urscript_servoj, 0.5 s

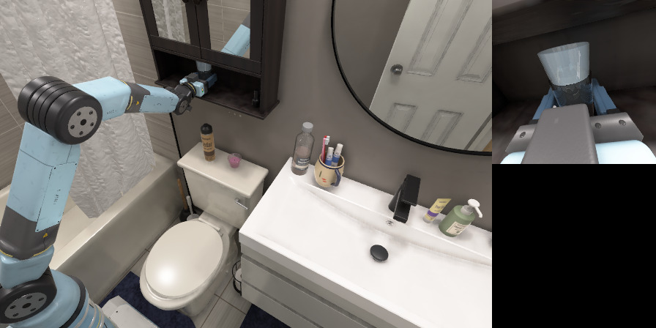R joints 19 31 27 96 1 -34 -14, 1048 22 41, 100 7 0, 7 -100 0, 62. Camera 220 -654 566, 61 36 -70, 51 -86 0
servoj([0.3270, 0.5402, 0.4690, 1.6709, 0.0231, -0.5905, -0.2508])
rq_move(86)

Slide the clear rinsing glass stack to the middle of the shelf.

servoj([0.4116, 0.5510, 0.4954, 1.6620, -0.0889, -0.5718, -0.1741])
rq_move(102)
